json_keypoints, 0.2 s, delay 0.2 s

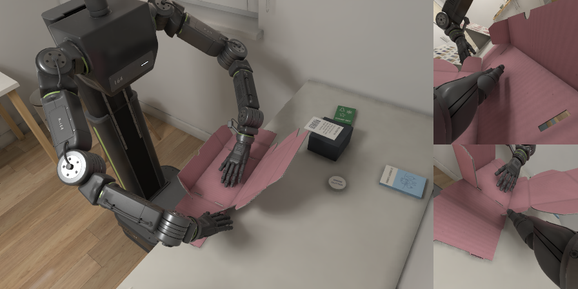R 586 -238 825, 0 -6 -100, 14 99 -6, 24, tips 47 87 63, 22 120 82, 3 129 85, -15 122 82, -33 103 71. L 495 44 783, 3 -8 -100, -14 99 -8, 25, tips 46 -87 62, 22 -120 81, 4 -130 84, -15 -122 82, -33 -103 71. Base. Camera 954 -533 1665, -48 52 -71, 79 61 -9
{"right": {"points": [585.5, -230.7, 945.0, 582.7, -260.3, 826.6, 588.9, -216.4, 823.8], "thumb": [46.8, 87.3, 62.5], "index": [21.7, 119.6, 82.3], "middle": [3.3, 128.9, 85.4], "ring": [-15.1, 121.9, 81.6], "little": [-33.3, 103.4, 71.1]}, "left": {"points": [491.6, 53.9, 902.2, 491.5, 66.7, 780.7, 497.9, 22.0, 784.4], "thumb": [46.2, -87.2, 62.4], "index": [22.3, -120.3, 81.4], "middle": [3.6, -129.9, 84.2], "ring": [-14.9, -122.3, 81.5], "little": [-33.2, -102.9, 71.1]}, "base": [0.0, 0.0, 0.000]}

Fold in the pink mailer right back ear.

{"right": {"points": [545.3, -196.8, 956.2, 542.3, -224.2, 837.3, 547.6, -180.0, 835.3], "thumb": [46.8, 87.4, 62.5], "index": [22.7, 120.6, 81.3], "middle": [2.9, 129.2, 85.1], "ring": [-15.2, 122.0, 81.3], "little": [-33.4, 103.3, 70.7]}, "left": {"points": [493.4, 49.2, 890.6, 491.5, 62.5, 770.4, 495.9, 32.8, 770.8], "thumb": [46.8, -87.4, 62.5], "index": [22.6, -119.2, 83.0], "middle": [2.3, -102.1, 105.1], "ring": [-14.9, -120.8, 80.6]}}
